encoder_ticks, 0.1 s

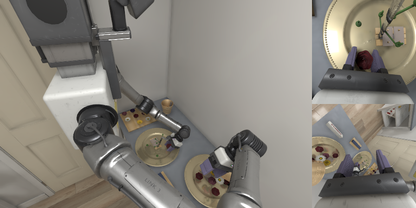R joints 94 58 -103 103 -65 105 -38, 413 -332 409, -58 2 -82, -81 11 58, 60. L joints 32 3 -56 54 57 -102 44, 377 32 35, -64 -3 -76, -6 100 0, 37. Torso joints 671. Base. Camera 151 -542 975, 17 73 -66, 97 -23 0
3112,2713,880,3219,1312,3240,1615,60,2411,2083,1407,2657,2696,887,2546,37,671,0,0,2048

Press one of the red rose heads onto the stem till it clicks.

3112,2713,880,3219,1312,3240,1615,60,2411,2082,1406,2654,2695,889,2544,37,671,0,0,2048
